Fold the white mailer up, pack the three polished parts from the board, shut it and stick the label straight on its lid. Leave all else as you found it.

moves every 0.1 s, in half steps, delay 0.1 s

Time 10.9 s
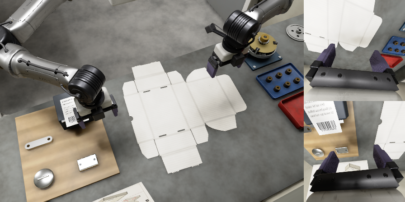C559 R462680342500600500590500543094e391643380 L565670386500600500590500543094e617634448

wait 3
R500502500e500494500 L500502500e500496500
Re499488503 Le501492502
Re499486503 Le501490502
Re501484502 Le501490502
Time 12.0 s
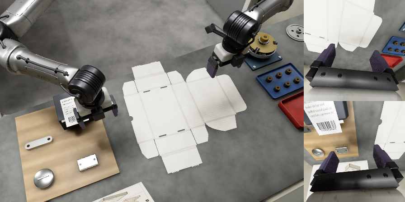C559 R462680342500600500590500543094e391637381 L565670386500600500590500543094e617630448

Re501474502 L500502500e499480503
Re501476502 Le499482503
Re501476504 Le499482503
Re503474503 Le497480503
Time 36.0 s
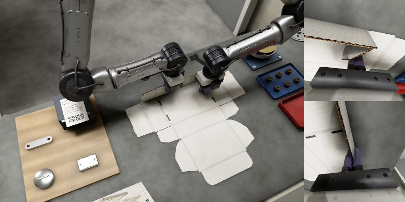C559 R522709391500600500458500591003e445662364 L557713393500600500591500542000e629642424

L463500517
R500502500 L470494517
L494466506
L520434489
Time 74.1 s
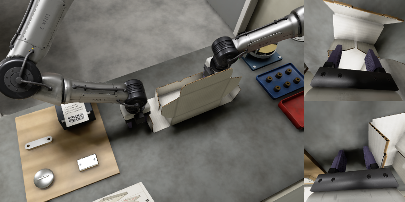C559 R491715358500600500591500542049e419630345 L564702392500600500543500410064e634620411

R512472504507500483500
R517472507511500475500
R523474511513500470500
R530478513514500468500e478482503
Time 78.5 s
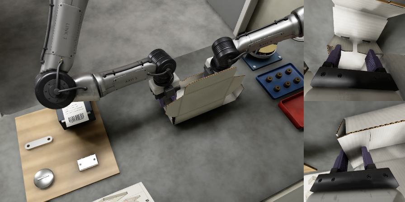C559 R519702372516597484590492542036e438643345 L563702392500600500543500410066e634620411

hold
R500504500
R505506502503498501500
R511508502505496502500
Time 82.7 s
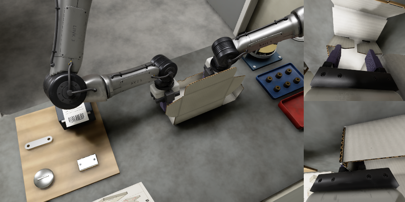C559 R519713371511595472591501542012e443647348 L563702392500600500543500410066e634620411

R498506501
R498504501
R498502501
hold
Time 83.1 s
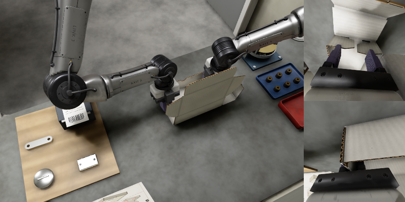C559 R518713371511595472591502542011e443647348 L563702392500600500543500410066e634620411

hold
R498502501496498501490
hold
hold
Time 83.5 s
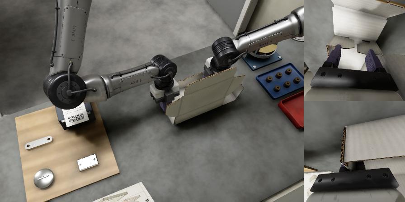C559 R518713371511595472591502542010e443647348 L563702392500600500543500410066e634620411

hold
hold
hold
hold
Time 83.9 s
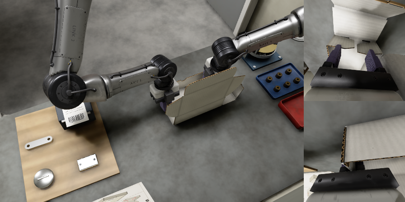C559 R518713371511595472591502542009e443647348 L563702392500600500543500410066e634620411

hold
R499502503496498501508
R499504503
R499512503
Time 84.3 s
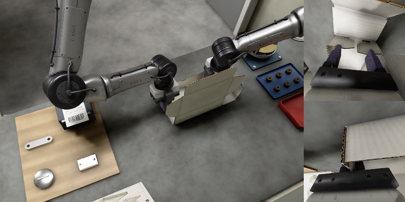C559 R518713371511595472591501542009e443647348 L563702392500600500543500410066e634620411

R499520503
R499526503
R499530503499500503508
R499532503
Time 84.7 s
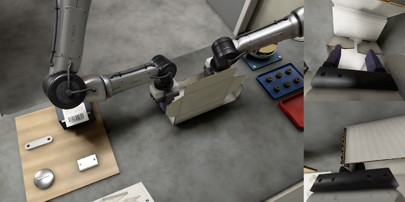C559 R518713371511596473591502542010e443648348 L563702391500600500543500410066e634620411

R500532500
hold
R500530500494498500510
R500532500493498498503
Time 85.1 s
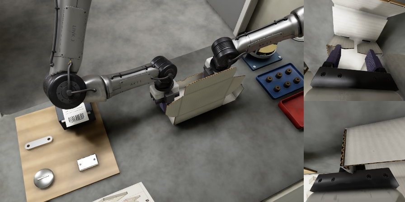C559 R518714371510596474591501542014e443648348 L563702391500600500543500410067e634620411

R499532498491500499500
hold
hold
hold
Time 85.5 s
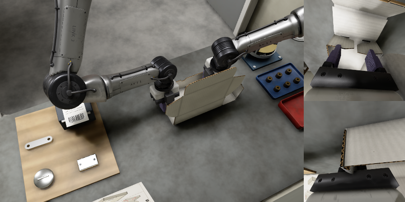C559 R518714372511596475590501543013e443648348 L563702391500600500543500410067e634620411

hold
hold
R497516499
R497502497491502499487
R497500497
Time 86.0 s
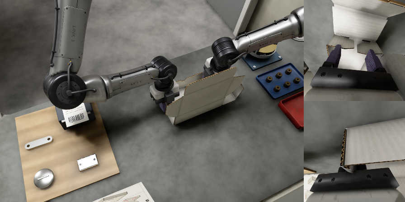C559 R518713371511596474590502543013e443648348 L563702391500600500543500410066e634620411

hold
R497506499
hold
hold
hold
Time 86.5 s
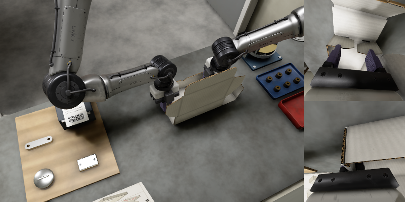C559 R518713371511596473591501542009e442648348 L563702391500600500543500410066e634620411

hold
R498506501494498502508
Re508500497
R498512501
R498518501
R498522501
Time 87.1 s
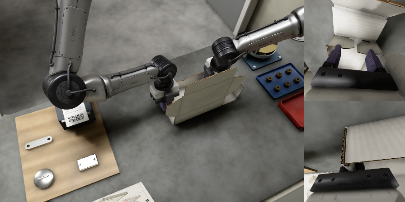C559 R518713371511596473590501543010e443647348 L563702391500600500543500410066e634620411

R498528501496500501508
R498530501
R498532501
hold
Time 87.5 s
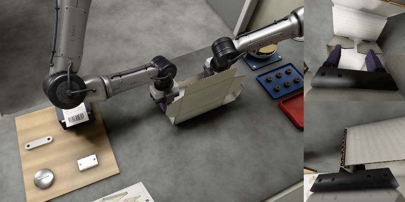C559 R518714371511596474591501542010e443647348 L563702391500600500543500410067e634620411

R497530499494500500510
R497532499494500500503
R499532498492500501497
hold
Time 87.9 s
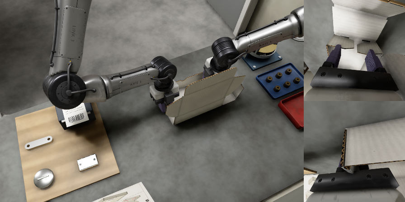C559 R518714371511596475590501543020e443647348 L563702391500600500543500410067e634620411

hold
hold
hold
hold
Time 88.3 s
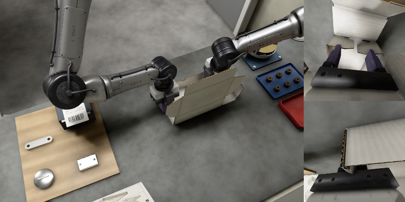C559 R518714372511596475590501543016e443647348 L563702391500600500543500410067e634620411

R499530498491502499484
hold
hold
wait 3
R499532498
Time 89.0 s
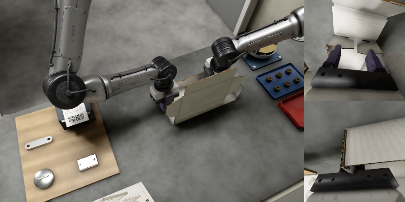C559 R518714371511596475591501542009e443648348 L563702391500600500543500410067e634620411

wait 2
R499532498489498499507
hold
R499534498
R499538498
R499540498
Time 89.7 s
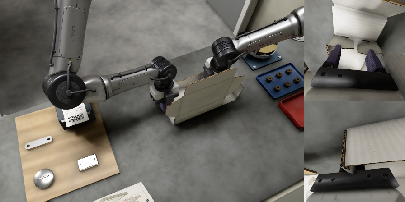C559 R518714371511596475591501542009e443648348 L563702391500600500543500410067e634620411

R499544498
hold
R501500504500500500500 L501500504500500500500
hold
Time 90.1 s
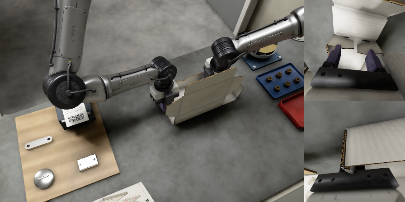C559 R518713372511597477591500542010e442648348 L564702392500600500543500410066e634620411

R503506501496498499507
hold
hold
hold
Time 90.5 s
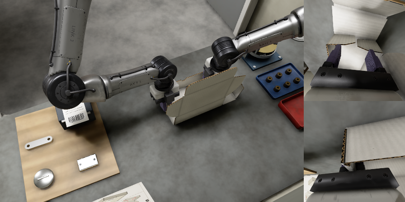C559 R518713372511596476590500543009e443648348 L563702392500600500543500410066e634620411

hold
hold
R500504500493500498510 L501494502
R499502498490502495505 L501486502
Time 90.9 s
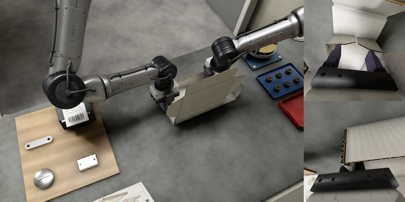C559 R519713371512596474591500542020e442648348 L563701392500600500543500410066e634619411

R499504498492502496500 L501486504
L501488502
L505494502
L510498505
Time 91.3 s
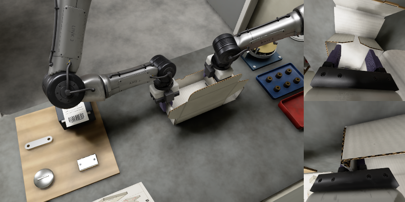C559 R519713371513595472591500542015e442648349 L564698392500600500543500410066e635618412

L508500506
hold
hold
L501512502
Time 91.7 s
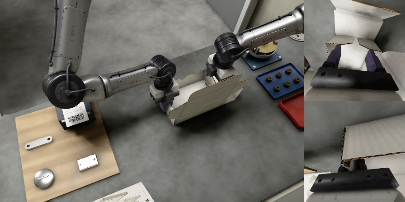C559 R519713371513595472591500542014e442648348 L565698392500600500543500410066e636617413

L501522502
L499518503
L498510501
R498508501
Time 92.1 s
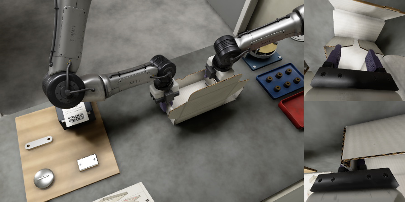C559 R519713371513595472591500542014e442648349 L565701392500600500543500410066e636619413

R498510501
hold
R498510501
hold
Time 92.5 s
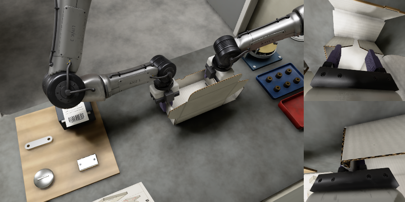C559 R519713371513595472591500542014e442648349 L565701392500600500543500410066e636619413

hold
R498512501 L501508502
R498514501
L501510502
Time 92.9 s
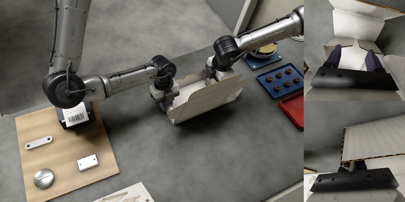C559 R519713371513595473591500542014e442648349 L565701392500600500543500410065e636619413

R498514501496500499486
hold
hold
hold
hold
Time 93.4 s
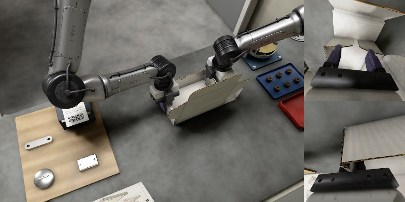C559 R519713371513595473591500542009e442648349 L565701392500600500543500410065e636619413

hold
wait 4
R498514501496500499508
hold
R498518501
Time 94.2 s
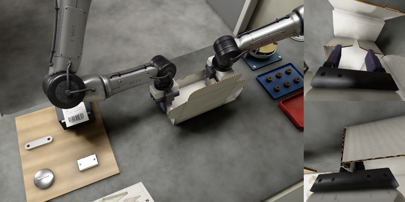C559 R519713371513595473591500542009e442648349 L565701392500600500543500410065e636619413

R498522501
R498526501
R498530501
R498532501e504506505
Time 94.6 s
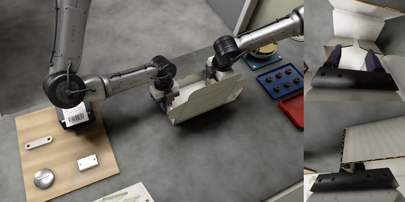C559 R519714371512596473591501543010e442648349 L565701392500600500543500410065e636619413

R498534501
L501508502
R497534499
hold
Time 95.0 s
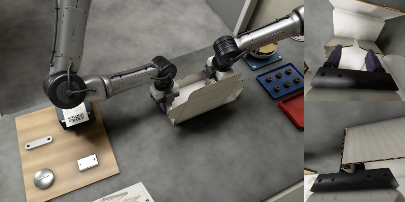C559 R519714371512596474591500542010e443648348 L565701392500600500543500410064e635619413

hold
hold
hold
hold
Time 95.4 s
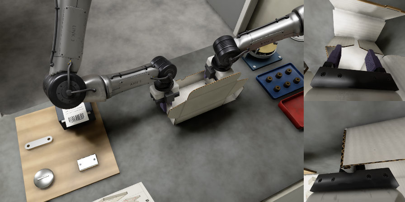C559 R519714372512596474590500543010e443648348 L565701393500600500543500410065e635619413

hold
hold
hold
hold
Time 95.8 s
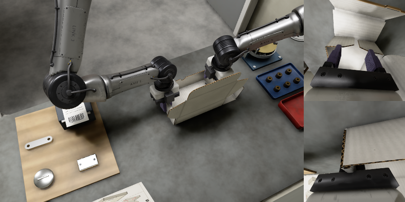C559 R519714372512596474590500543010e443648348 L565701393500600499543499410065e635619413

L503512501
R497534499 L503514501
R497536499 L502518499
R497538499 L502522499
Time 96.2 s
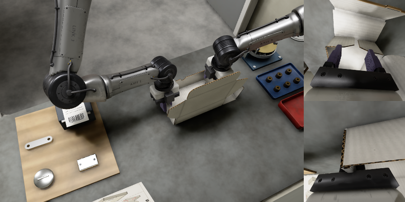C559 R519714372512596474591501543010e443648348 L565702393500600499543499410063e635620413

hold
hold
hold
R497528499492502496490 L519490506501494502487
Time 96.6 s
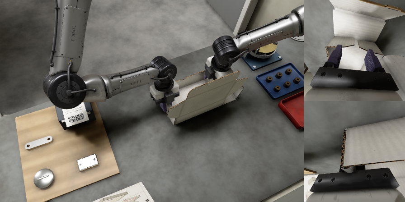C559 R519714372512596474591500543010e443648348 L565702392501600500543499410063e635620413

R497520499 L534464512501486502500
R499518498 L539466514501478502500
L535484516501470502500e529484535
R497518499 L531496517503464501500
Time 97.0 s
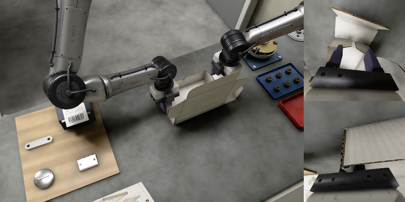C559 R518714372512596474591500542009e443648348 L573696395500600500560500420050e642616420

L533498516502462499500
L533500516500464500500
L532500514500466500500
L532498514500464500500
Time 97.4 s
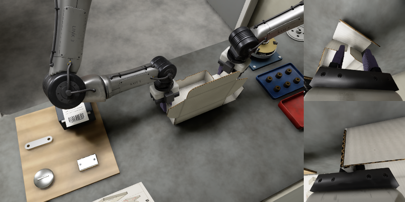C559 R518714372512596474591500542009e443648348 L580695398500600500580500440050e647615429

L531498517500464500500
L533500516500464500500
L533500516500464500500
L531500517500464500500
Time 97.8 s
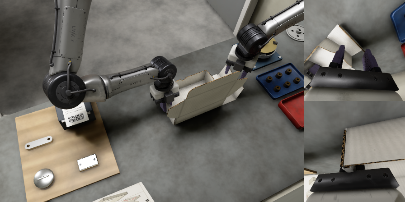C559 R518714372512596474591500542009e443648348 L587695401500600500592500461050e651615439

L531500517500464500500e514490535
L533498516500464500500
L532498514500464500500
L529506516502464499500
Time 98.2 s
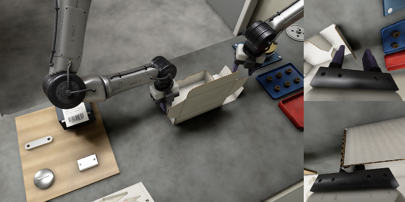C559 R518714372512596474591500542009e443648348 L594694404500600500599500488050e654613447

L523514513502464499500
L512528511500464500500
L503540508500466500500
L498546507500466500500
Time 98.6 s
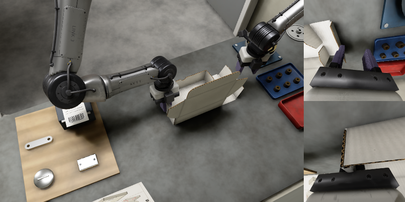C559 R518714372512596474591500542009e443648348 L597700406500600500599500516050e654617451

L498546507500464500500
L498552507500466500500
L498556507500472500500e486530496
L498544505500484500500
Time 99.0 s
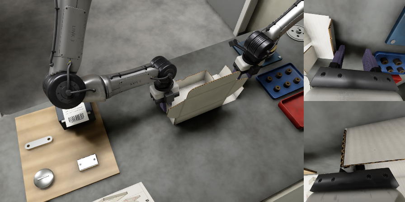C559 R518714372512596474591500542009e443648348 L596711407500600500592500540050e651624452

L496526501
L498512501
L501504502
hold
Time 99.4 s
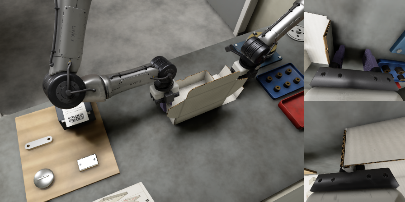C559 R518714372512596474591500542009e443648348 L596715407500600500591500542050e650626451

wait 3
L499500504
hold
hold
L501500504
hold
L499502503
L494512500
